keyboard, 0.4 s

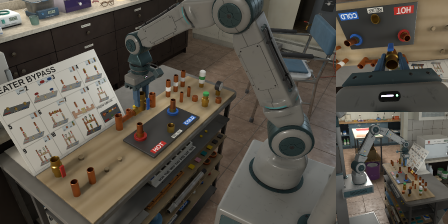R -87 554 853, 0 100 0, -60 0 -80, 33. Base. Camera 696, 1 58 82, 100 -2 0

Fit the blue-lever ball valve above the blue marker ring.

> d70 r2 w59 x10
